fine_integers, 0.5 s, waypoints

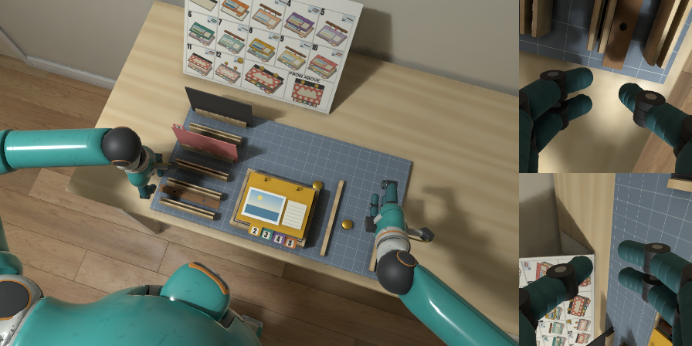R 466 -298 966, 76 11 -64, -63 -10 -77, 19, tips 0 -18 146, 12 17 147, -12 17 146. L 361 216 869, 3 0 -100, -98 -20 -3, 19, tips 0 19 145, 12 -17 146, -12 -18 146. Base. Camera 164 -121 1839, 29 10 -95, 31 -95 0
46601,-29775,96580,-18096,15506,-7357,1867,0,-1845,14556,1151,1736,14681,-1151,1727,14643,36126,21636,86895,-24181,19799,-314,1926,0,1880,14546,1151,-1741,14639,-1152,-1771,14645,0,0,0

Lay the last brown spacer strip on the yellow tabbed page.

46571,-29748,96602,-18092,15505,-7356,1876,0,-1871,14504,1151,1756,14619,-1151,1742,14639,35756,21194,82980,-24320,19704,75,1841,0,1843,14520,1152,-1747,14634,-1152,-1695,14646,-4,-17,1
